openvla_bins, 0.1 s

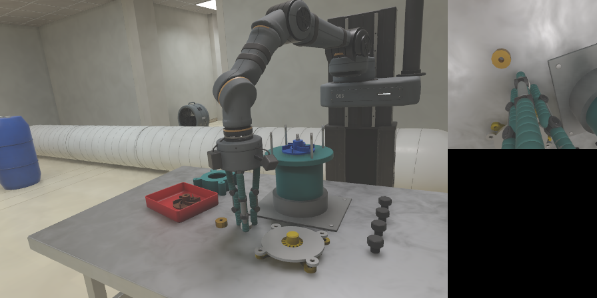R 52 169 687, 10 97 24, 15 -25 96, 24. Camera 1104, -9 -97 -23

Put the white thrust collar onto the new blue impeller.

128 126 127 128 128 128 28
